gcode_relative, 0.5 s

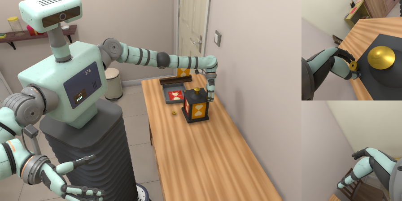R 447 -340 582, 61 74 -27, 77 -63 1, 81, tips 13 -10 103, 18 89 104, 3 90 105. L 466 530 177, 0 0 -100, -52 86 0, 34, tips 13 -16 105, 20 -63 105, 5 -62 106. Base. Camera 709 -501 1008, -41 65 -63, 87 49 -6

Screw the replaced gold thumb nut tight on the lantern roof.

T1 G91 G1 X-1.1 Y0.4 Z0.4
T2 G91 G1 X-0.6 Y0.5 Z0.3 A0.5 B0.1 C46.6 S34.6
